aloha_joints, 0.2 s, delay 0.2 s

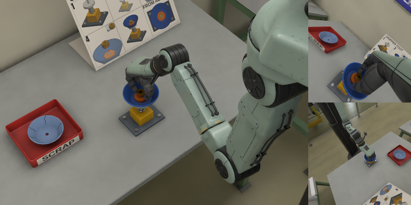R joints 24 3 109 11 -77 -17, 555 -154 149, -1 0 -100, 99 -11 -1, 20, tips 20 30 149, 20 83 150, 8 54 86, -13 48 79. Torso joints 828. Base. Camera -127 683 1442, 37 -50 -78, -81 -59 -1
[0.426, 0.045, 1.907, 0.190, -1.344, -0.302, 0.17, 0.020, 0.030, 0.149, 0.020, 0.083, 0.150, 0.008, 0.054, 0.086, -0.013, 0.048, 0.079, 0.828, 0.000, 0.000, 0.000]

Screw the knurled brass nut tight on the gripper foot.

[0.542, 0.162, 1.761, 0.528, -1.536, -0.901, 0.16, 0.019, 0.031, 0.149, 0.020, 0.081, 0.150, 0.008, 0.054, 0.089, -0.013, 0.049, 0.080, 0.828, 0.000, 0.000, 0.000]
